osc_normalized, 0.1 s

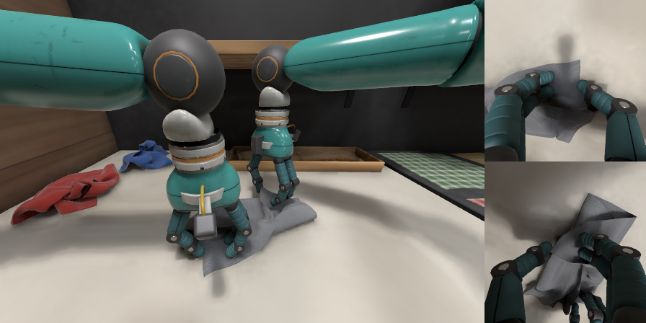R 495 -59 33, -4 -3 -100, -77 -64 5, 35, tips 0 -26 145, 12 26 146, -12 25 147. L 374 44 18, 1 -4 -100, -18 98 -4, 30, tips 0 24 146, 12 -22 147, -12 -23 147. Base. Head 0 25. Camera 200 0 245, 91 0 -42, 0 -100 0

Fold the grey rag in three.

[0.000, 0.000, 0.000, 0.000, 0.000, 0.000, 0.56, 0.000, 0.017, 0.000, 0.000, -0.012, 0.000, 0.000, -0.016, 0.000, 0.000, 0.000, 0.000, 0.000, 0.000, 0.000, 0.67, 0.000, -0.007, 0.001, 0.000, 0.019, 0.006, 0.000, 0.015, 0.000, 0.000, 0.000, 0.000, 0.000, 0.000]
